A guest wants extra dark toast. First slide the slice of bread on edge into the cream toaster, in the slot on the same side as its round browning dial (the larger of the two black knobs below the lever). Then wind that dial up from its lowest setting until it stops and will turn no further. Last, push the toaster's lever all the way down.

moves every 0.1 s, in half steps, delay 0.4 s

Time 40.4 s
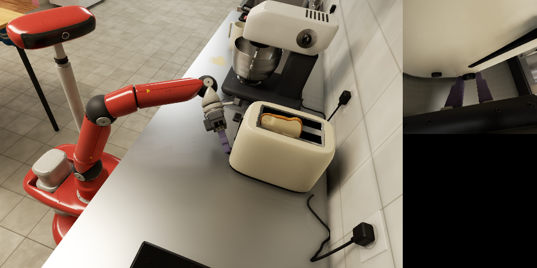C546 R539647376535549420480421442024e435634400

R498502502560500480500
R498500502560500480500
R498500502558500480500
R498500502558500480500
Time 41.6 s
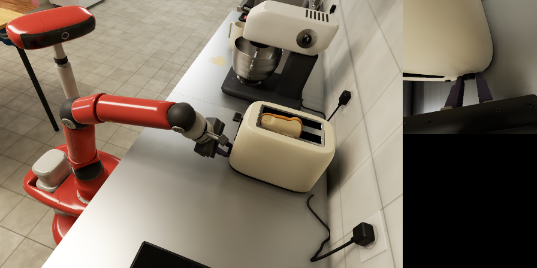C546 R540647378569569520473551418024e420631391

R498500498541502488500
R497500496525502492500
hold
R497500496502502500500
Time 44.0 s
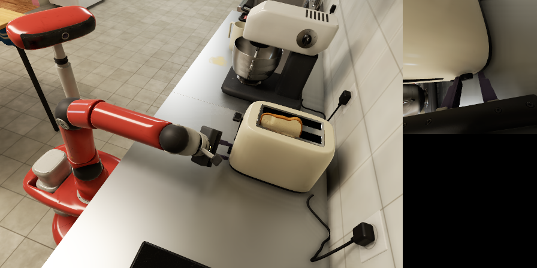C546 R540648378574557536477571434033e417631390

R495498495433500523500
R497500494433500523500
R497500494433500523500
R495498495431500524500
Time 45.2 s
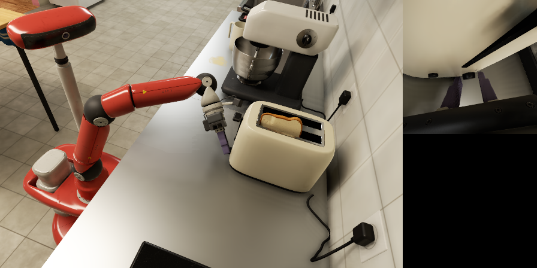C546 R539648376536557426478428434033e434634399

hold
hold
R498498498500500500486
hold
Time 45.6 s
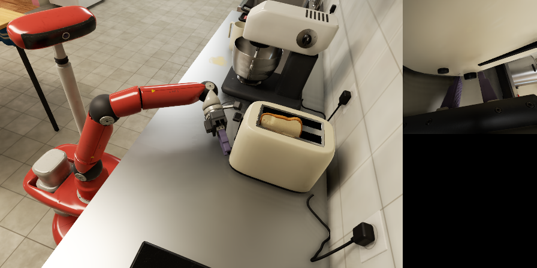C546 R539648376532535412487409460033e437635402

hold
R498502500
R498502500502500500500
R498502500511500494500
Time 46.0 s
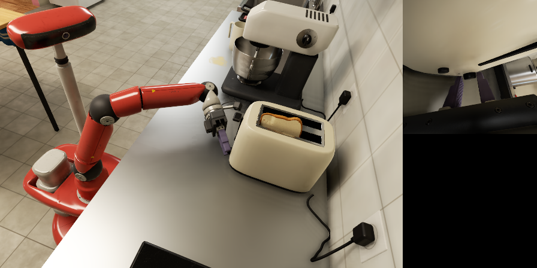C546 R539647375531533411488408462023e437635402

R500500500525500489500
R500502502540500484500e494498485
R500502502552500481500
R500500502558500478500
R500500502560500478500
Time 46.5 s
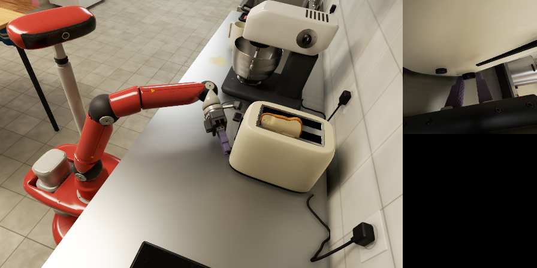C546 R539647375532536412486411458023e437635402

R500500500560500478500
R498498500560500478500
R498498500558500478500
R498498500558500478500
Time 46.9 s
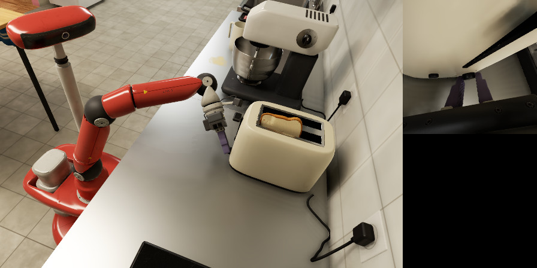C546 R539648376538562431475435428023e435634399

R498498500558500478500
R498496498560502478500
R498496498560502478500
R498496498560502480500
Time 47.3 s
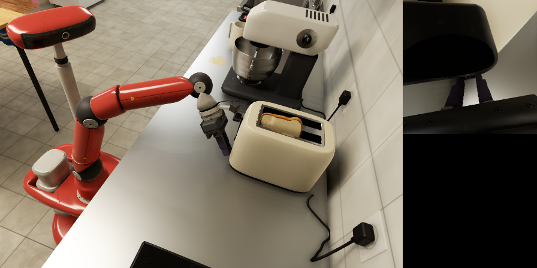C546 R539648377549579463469476408023e430633395

R498498498558502480500
R497498496558502480500
R497498496560502478500
R497498496560502480500
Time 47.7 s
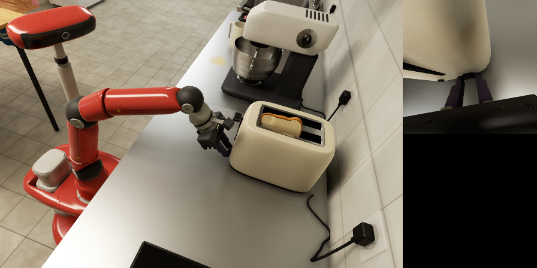C546 R540648378561579498469522407023e423631393

R497498494558502480500
R497498494558502482500e486502486
R497498492548504485500
R495498493537504489500
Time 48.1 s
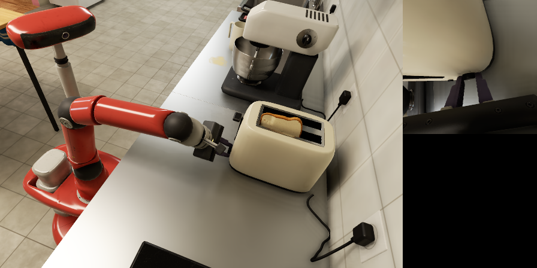C546 R540648379572562530476563426023e419631391

R495500493521504493500
hold
hold
R498498498500500500500
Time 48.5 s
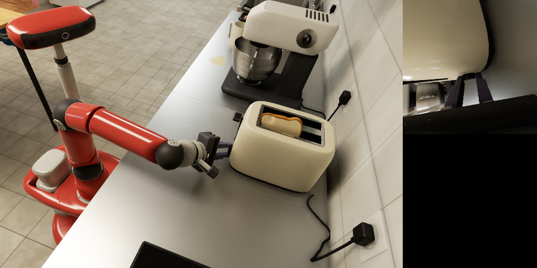C546 R540647379578538549485588455023e416631388

hold
hold
hold
R498498498500500500510
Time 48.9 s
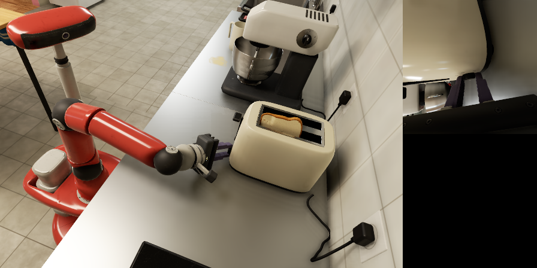C546 R540647379580532551487591461024e416631389

R498498498500500500509
hold
hold
hold
R494500499
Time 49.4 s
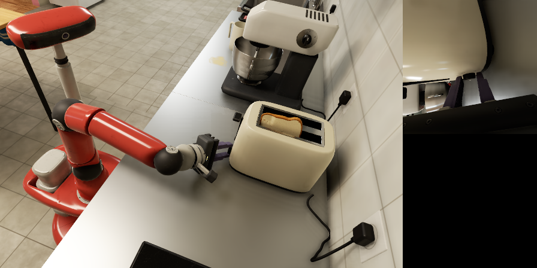C546 R540647379580533551487591461027e416631388

R488498498
R480494501498502500500
R473488508496502501500
R470480514486502500500
R472472516476504501500
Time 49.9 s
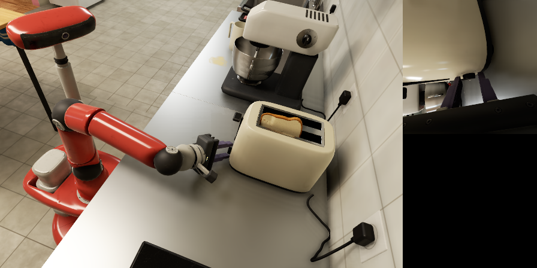C546 R540647379579533551487591461033e416631388

R478462517464508503500
R486454518454510502500
R492450517448510503500
R492450515446510503500
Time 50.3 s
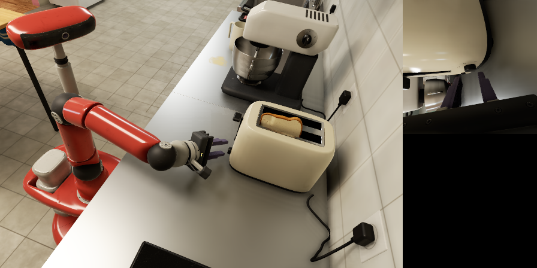C546 R536645380580534550487591460033e413629395

R492448513444510504500
R492446513444510502500
R494444513446510501500
R495440509446510503500
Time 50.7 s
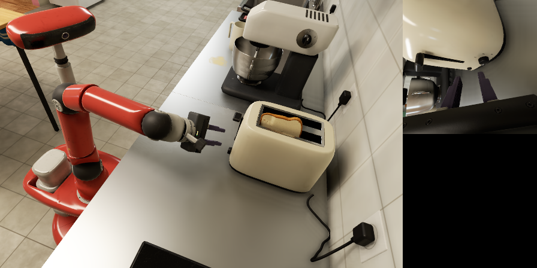C546 R532636384582549531482572433033e410629406

R500442502452510503500e515500492
R507448495460508501500e520500469
R509454493466506503500e524500438
R513454488472506502500e536504410
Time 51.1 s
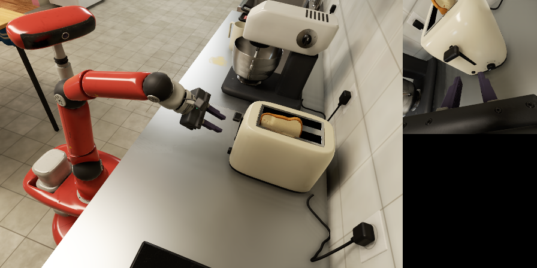C546 R531625387582557503476540412033e409629412

R520456485476504499500e554512412
R526468482484504498500
R522484487
R511494494
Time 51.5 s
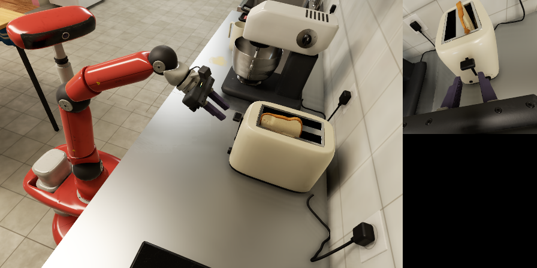C546 R533615387580556481470512405033e412629405

hold
hold
hold
R500498498500500500467
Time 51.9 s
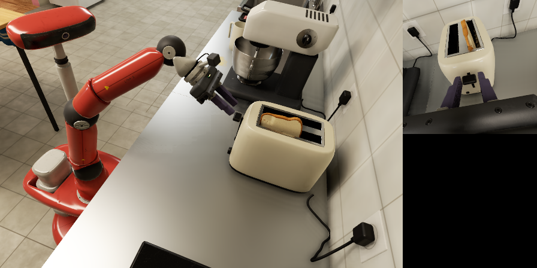C546 R537608385580554473468501405033e423632392

R504500497
R510504497498500500500
R514508496
R516514498
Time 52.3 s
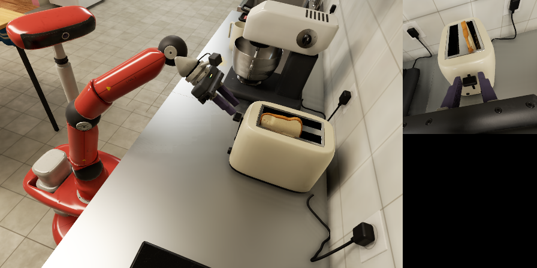C546 R538608384580553473467501405033e424632391

R512522498500500498500
R504530497
R496538499
R496546499
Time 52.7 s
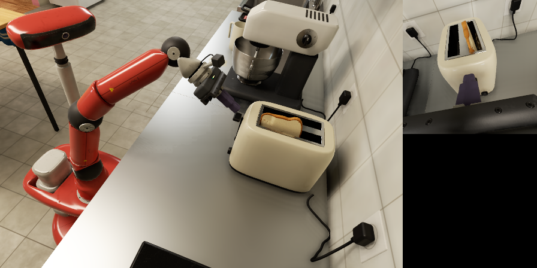C546 R540609384580553472467500405000e426632391

R498552498
R498552498
R498550498
R496544499
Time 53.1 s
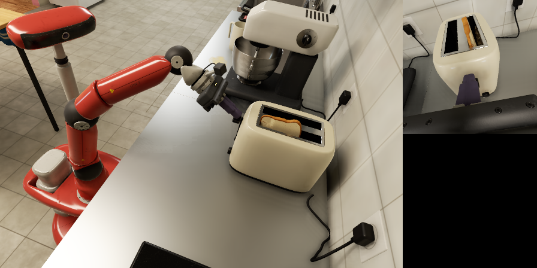C546 R542615384580553472467500406000e422631392

R498534498
R496524499
R496516499
R496506499
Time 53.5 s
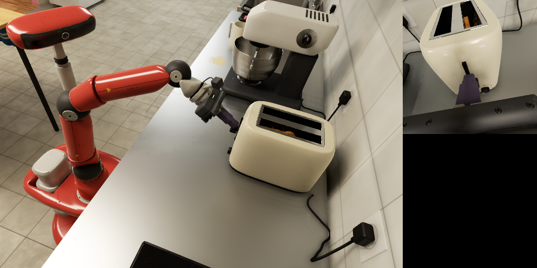C546 R542626384580552472467500406000e415629399

R498506498
hold
hold
R494500501500500502540
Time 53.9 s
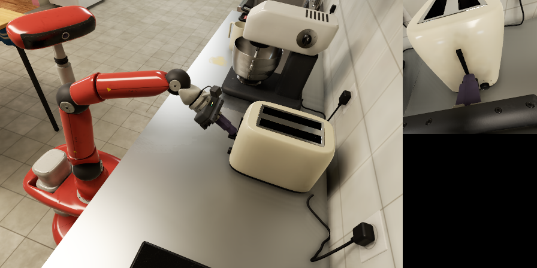C546 R542632384581552472467500406000e412629406

R488492502501500504540
R469480508503500510540
R446470516506498517540
R417462530510498529540
R398464536516500540540
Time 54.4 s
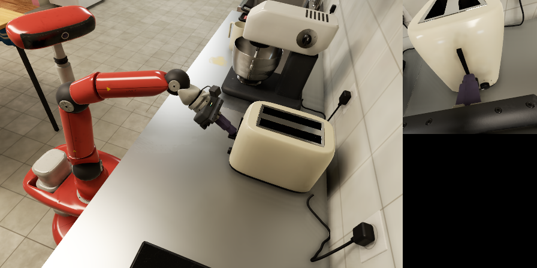C546 R542632384581552472467500406000e412629407

R390470537516500546534
R395476531516500546500
R420484519513502535500
R449492509509502523500
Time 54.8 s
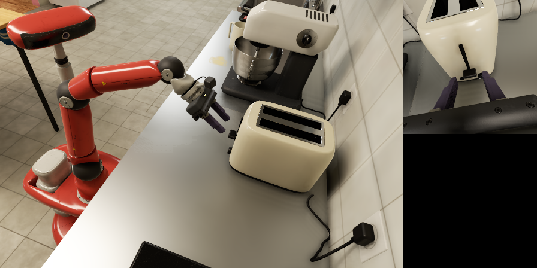C546 R534628386576560474468499405049e411629410

R473498508
R488500502501500506500
hold
hold
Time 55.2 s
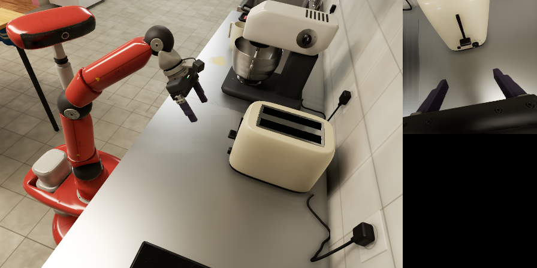C546 R514621394554582482469500405090e416629399

hold
hold
hold
hold
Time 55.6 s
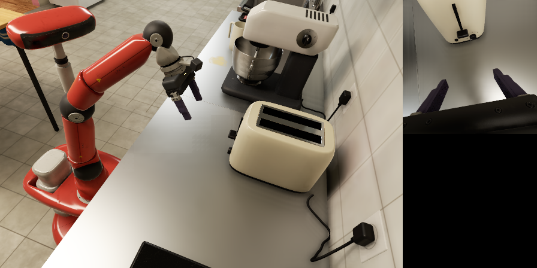C546 R509621395548586483468499405090e418630397

hold
hold
hold
hold
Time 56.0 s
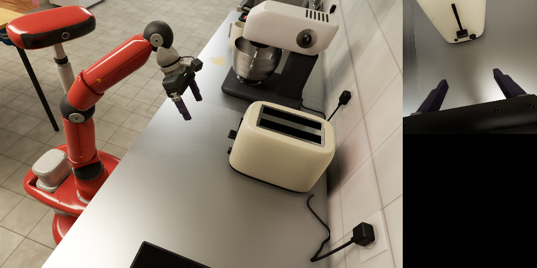C546 R509621395547586483468499405090e418630397

hold
hold
hold
hold
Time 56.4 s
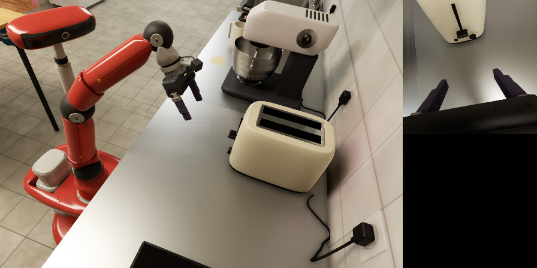C546 R509621395547586483468499405090e418630397

done
